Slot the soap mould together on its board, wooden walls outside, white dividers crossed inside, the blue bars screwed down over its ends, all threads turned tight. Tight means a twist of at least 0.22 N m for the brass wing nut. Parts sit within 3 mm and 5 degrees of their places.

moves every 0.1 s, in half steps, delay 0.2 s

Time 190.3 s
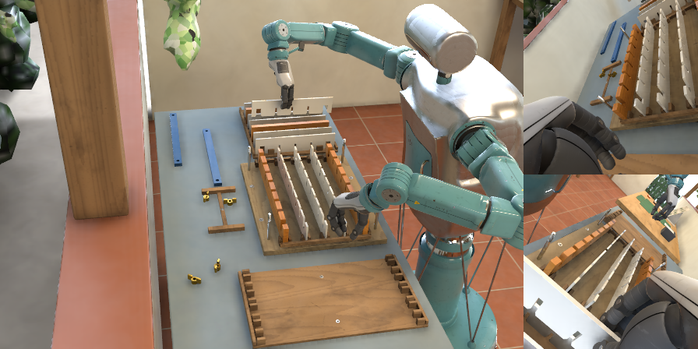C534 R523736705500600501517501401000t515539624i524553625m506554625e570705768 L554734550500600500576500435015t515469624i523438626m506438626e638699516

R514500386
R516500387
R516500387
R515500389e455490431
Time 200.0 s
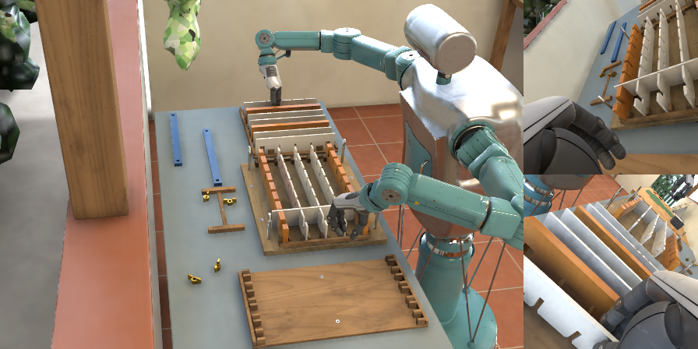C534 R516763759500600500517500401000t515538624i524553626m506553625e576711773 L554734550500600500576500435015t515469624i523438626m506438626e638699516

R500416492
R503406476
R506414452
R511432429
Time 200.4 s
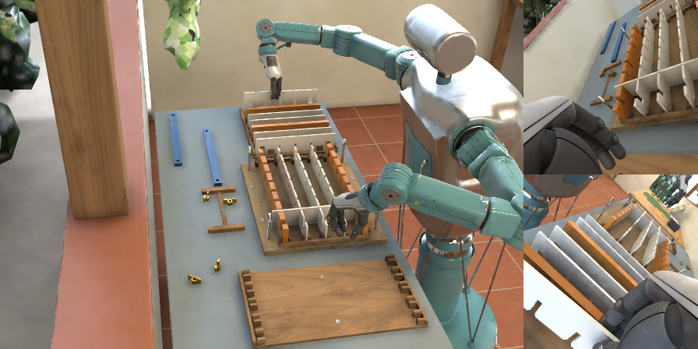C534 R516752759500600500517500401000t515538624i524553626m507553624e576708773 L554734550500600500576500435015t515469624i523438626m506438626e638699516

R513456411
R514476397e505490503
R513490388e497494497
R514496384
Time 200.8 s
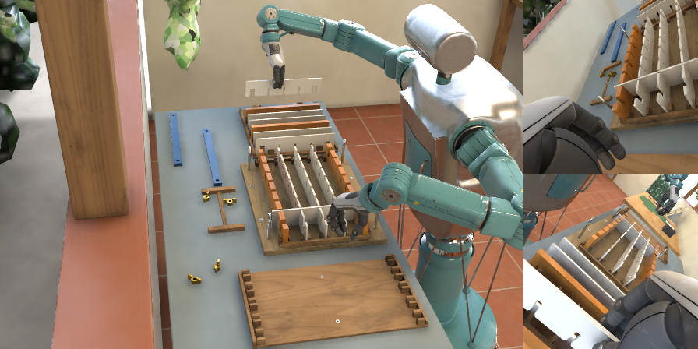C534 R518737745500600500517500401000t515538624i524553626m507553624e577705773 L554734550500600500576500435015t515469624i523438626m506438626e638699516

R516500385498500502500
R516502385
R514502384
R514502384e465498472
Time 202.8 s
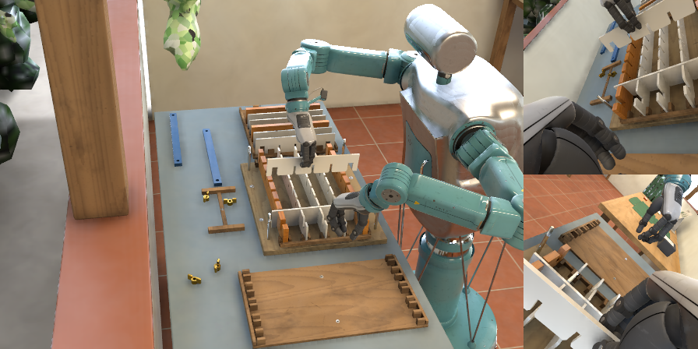C534 R534737625499600501517501401000t515539624i524553626m507553625e543700717 L554735550500600500576500435015t515469624i523438626m506438626e638699516

R501526484
R499512494
hold
hold
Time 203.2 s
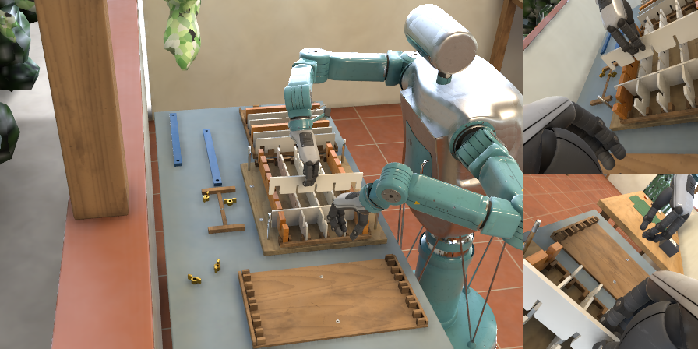C534 R535744615499600500517500401000t515539624i524553626m507553625e543703708 L554734550500600500576500435015t515469624i523438626m506438626e638699516

Rt504518493i497489495
hold
hold
R500504502499502496500
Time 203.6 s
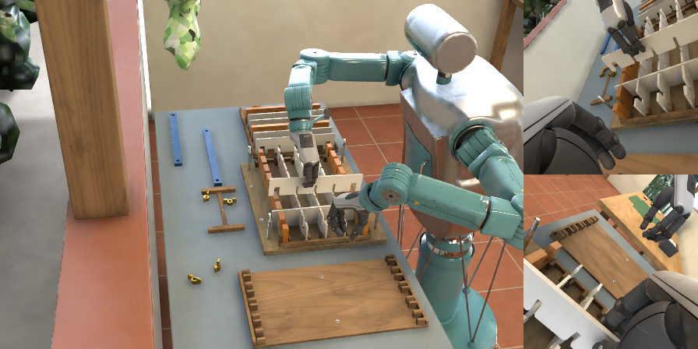C534 R535744615499600500517500401000t516539624i523553626m507553624e543703708 L554734550500600500576500435015t515469624i523438626m506438626e638699516

R500510502495502493500
R500516502495502493500
R500522500497502493500
R500530500
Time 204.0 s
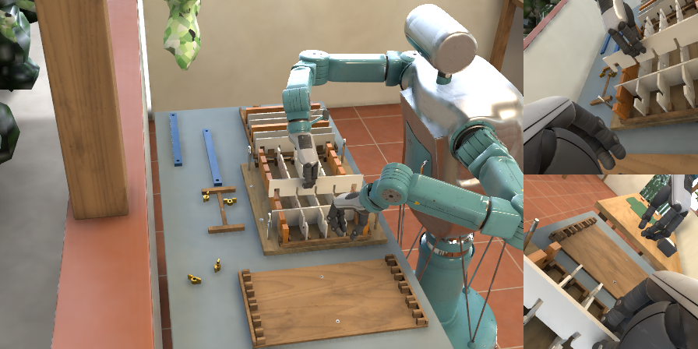C534 R535746616502600497516497401000t516539624i523553626m507553624e543706709 L554734550500600500576500435015t515469624i523438626m506438626e638699516

R500536500
R500534500
R502532500
R502532500
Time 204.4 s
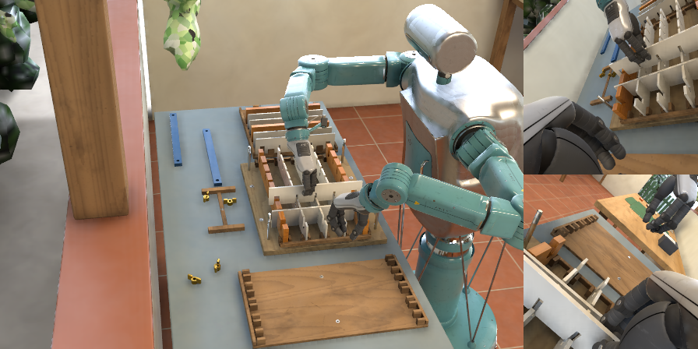C534 R535752616504600497515497401000t516539624i523553626m507553624e543709710 L554734550500600500576500435015t515469624i523438626m506438626e638699516

R500534500
R500530500
R500524500e500506500
R500514500
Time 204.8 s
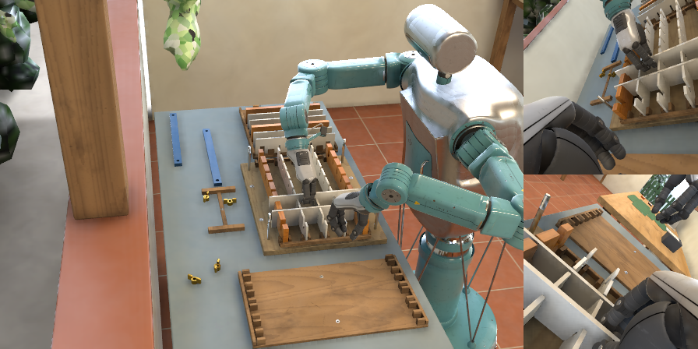C534 R535759615504600497515497401000t516539624i523553626m507553625e543713710 L554734550500600500576500435015t515469624i523438626m506438626e638699516

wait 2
Rt501509497i499494498m499496498
R500500500t500499500i500499500m500499500
Ri500501500m500501500
Rt500499500i500502500m500502500
Rt500499500i499502500m500502500
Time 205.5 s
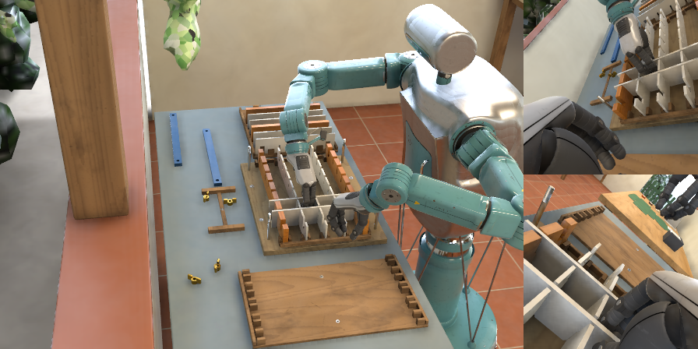C534 R535761615504600497515496401001t515538624i524554626m506554625e543714710 L554734550500600500576500435015t515469624i523438626m506438626e638699516

R500498500t500498500i500503500m500503500
R500484500t500494500i500507500m500506500
R499468504t500497500i501504499m500503500
R499448514t500493500i500507499m500507500
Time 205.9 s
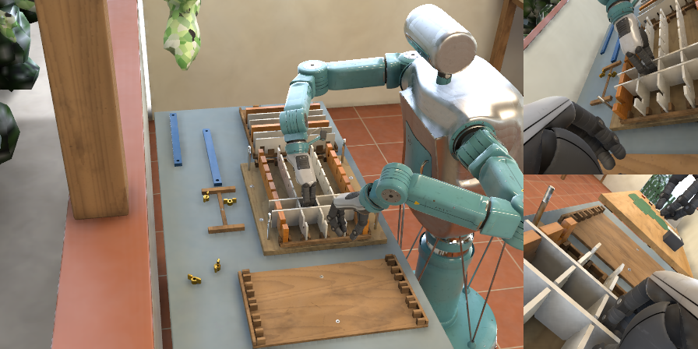C534 R535761616504600497515497401005t515536624i523556626m506556625e543714710 L554734550500600500576500435015t515469624i523438626m506438626e638699516

R496436530t500492500i500508500m500508500
R492438556t500494500
R489452580e505474571
R487472599502500500500
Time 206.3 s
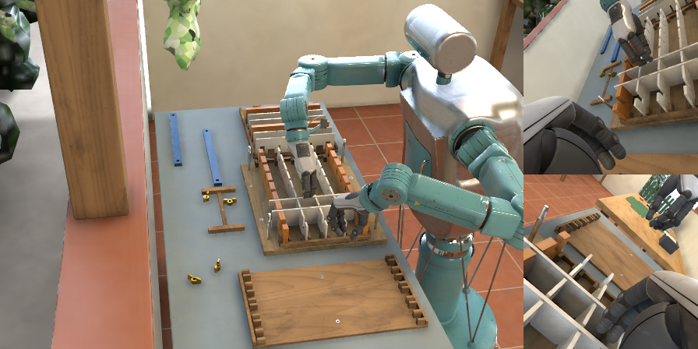C534 R535750620504600497515496401024t515527624i523566625m506566625e543708716 L554734550500600500576500435015t515469624i523438626m506438626e638699516

R485488609
R484498613
R484500615502498500500e534504591
R484500615e539502586
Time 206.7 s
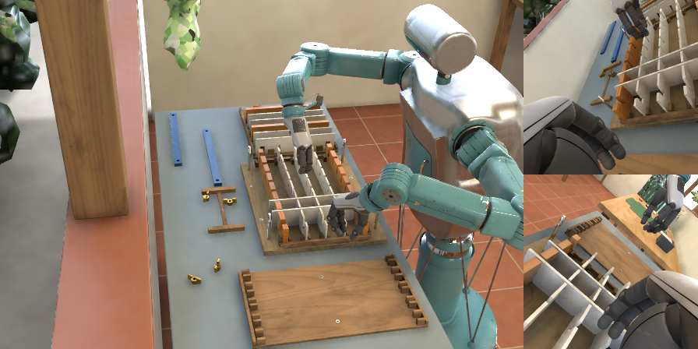C534 R532744638503600497515497401027t515525624i523568626m506568625e546706730 L554734550500600500576500435015t515469624i523438626m506438626e638699516

R486500614e542502581
R486502614e545504575
R484500615502500500500e549502570
R484500615e550502564
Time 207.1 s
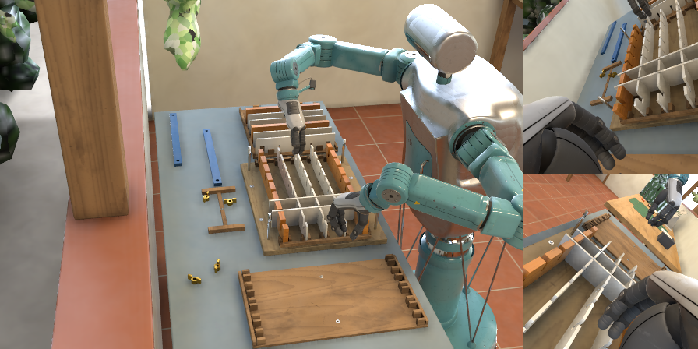C534 R529744662502600498516497401027t515525624i523568626m506568625e554707749 L554734550500600500576500435015t515469624i523438626m506438626e638699516

R486502616e550500555
R484502615
R484500615502498500500
R486500614
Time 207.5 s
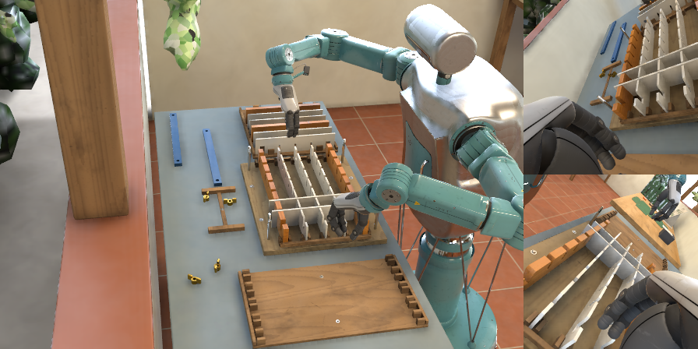C534 R525744690502600498516498401027t515525624i523568626m506568625e567708766 L554734550500600500576500435015t515469624i523438626m506438626e639699516

R484500613502500500500
R484500615
R486502616504500501500
R485508611
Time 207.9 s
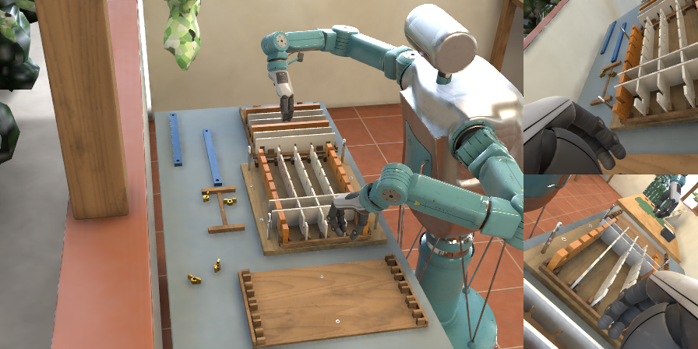C534 R522744714501600498516498401027t515525624i523568626m506568625e576708772 L554734550500600500576500435015t515469624i523438626m506438626e638699516

R485514607e512496509
R486526597e507494506
R488532583502500502500
R491532560
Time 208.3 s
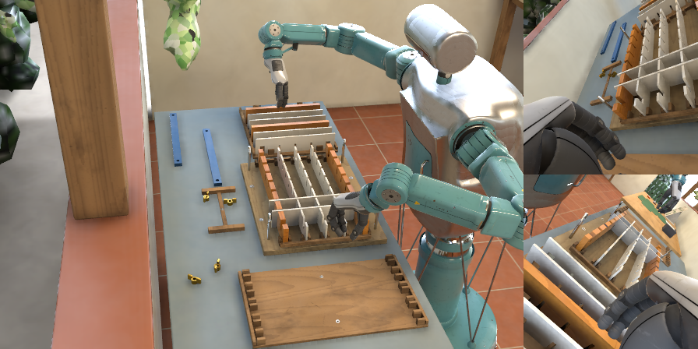C534 R519746735501600499516499401027t515525624i523568626m506568625e579708774 L554734550500600500576500435015t515469624i523438626m506438626e638699516

R494526536
R497514516
hold
hold
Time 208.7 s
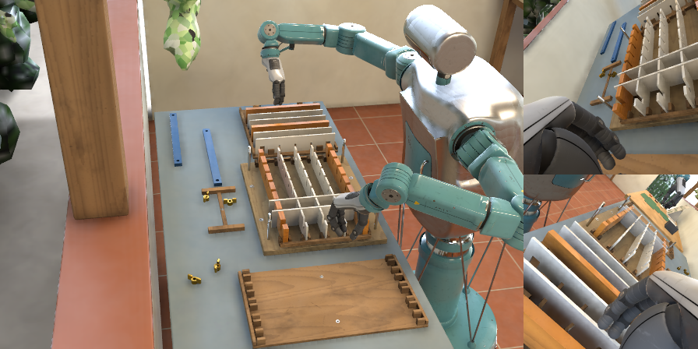C534 R518752749500600499516499401027t515525624i523568626m506568625e579708775 L554734550500600500576500435015t515469624i523438626m506438626e638700516

R500500500
hold
R500504500
R500514502
R500528502
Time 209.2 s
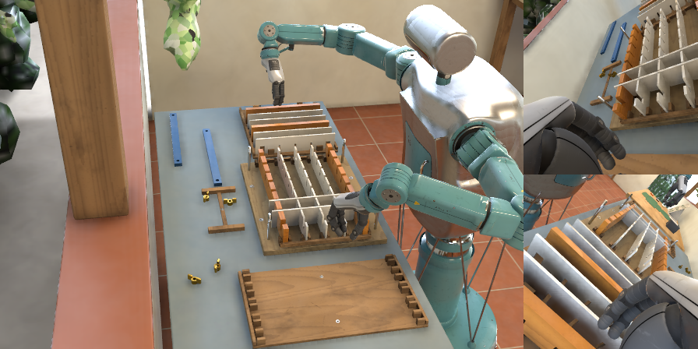C534 R517753749500600500516500401027t515525624i523568626m506568625e579708775 L554734550500600500576500435015t515469624i523438626m506438626e638700516

R500542502
R500544500t500505500i500494500m500496500
R500536500
R500524500i500494499m500496500
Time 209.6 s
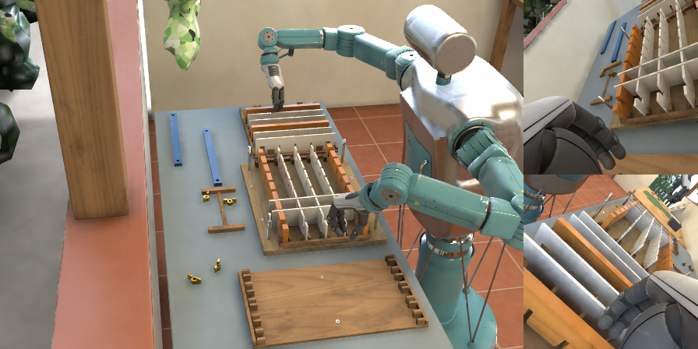C534 R517760750500600500516500401027t515525624i523568626m506568625e579710775 L554734550500600500576500435015t515469624i523438626m506438626e638700516

Rt500504500i500494500m500496501
Ri500495500m500497501
Rt500504500i500501500m500496500
Rt500504500m500495500
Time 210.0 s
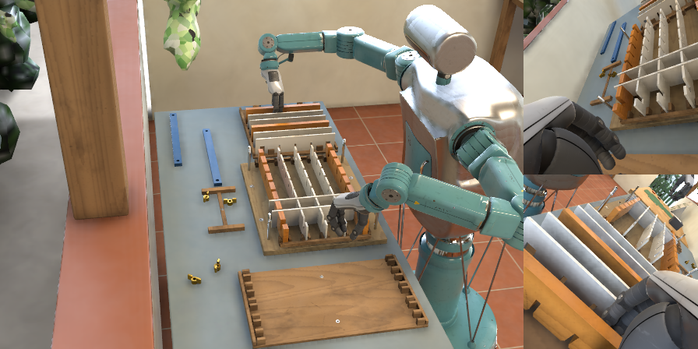C534 R517763750500600499516499401014t515531624i524560626m506561625e579711774 L554734550500600500576500435015t515469624i523438626m506438626e638700516

Rt500503499i500496499m500498499
Rt501512496i499490498m499494497
Rt502521492i498486496m499490495
Rt503524490i498487495m499488494
